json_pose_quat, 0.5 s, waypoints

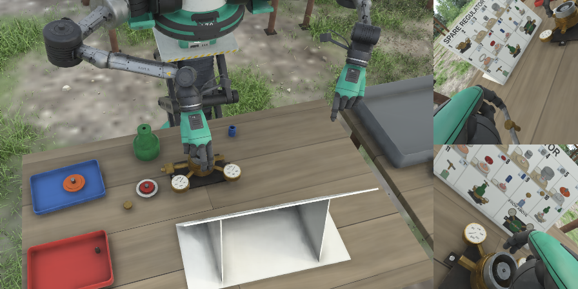R 529 -125 91, -1 0 -100, 100 -1 -1, 82, tips 15 -2 125, 24 95 125, 6 95 125, -10 40 66, -22 40 59. L 504 288 142, -1 0 -100, -82 58 1, 43, tips 15 -8 125, 15 -85 125, 6 -45 63, -10 -43 56, -22 -42 51. Base. Camera 1217 -322 982, -61 21 -76, 29 96 4
{"right": {"position": [0.529, -0.125, 0.091], "rotation": [0.004, -0.709, -0.705, 0.002], "gripper": 0.082, "thumb": [0.015, -0.002, 0.125], "index": [0.024, 0.095, 0.125], "middle": [0.006, 0.095, 0.125], "ring": [-0.010, 0.040, 0.066], "little": [-0.022, 0.040, 0.059]}, "left": {"position": [0.504, 0.288, 0.142], "rotation": [0.004, 0.461, -0.887, -0.002], "gripper": 0.043, "thumb": [0.015, -0.008, 0.125], "index": [0.015, -0.085, 0.125], "middle": [0.006, -0.045, 0.063], "ring": [-0.010, -0.043, 0.056], "little": [-0.022, -0.042, 0.051]}, "base": [0.000, 0.000, 0.000]}

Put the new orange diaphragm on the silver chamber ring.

{"right": {"position": [0.527, -0.137, 0.119], "rotation": [0.004, -0.706, -0.708, 0.002], "gripper": 0.055, "thumb": [0.015, 0.012, 0.125], "index": [0.024, 0.080, 0.125], "middle": [0.006, 0.080, 0.125], "ring": [-0.010, 0.041, 0.066], "little": [-0.022, 0.039, 0.060]}, "left": {"gripper": 0.028, "thumb": [0.016, -0.021, 0.124], "index": [0.016, -0.073, 0.125], "ring": [-0.011, -0.044, 0.055], "little": [-0.021, -0.041, 0.051]}}
